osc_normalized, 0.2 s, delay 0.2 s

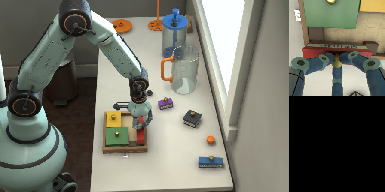R 367 -152 86, 1 -1 -100, 81 58 0, 10, tips 0 -13 146, 12 7 146, -11 7 146. Base. Camera -194 -1159 1350, 36 63 -69, 86 -50 0

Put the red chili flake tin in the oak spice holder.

[-0.003, -0.001, -0.029, 0.000, 0.000, 0.000, 0.64, 0.000, 0.000, 0.000, 0.000, 0.000, 0.000, 0.000, 0.000, 0.000, 0.000, 0.000, 0.000]
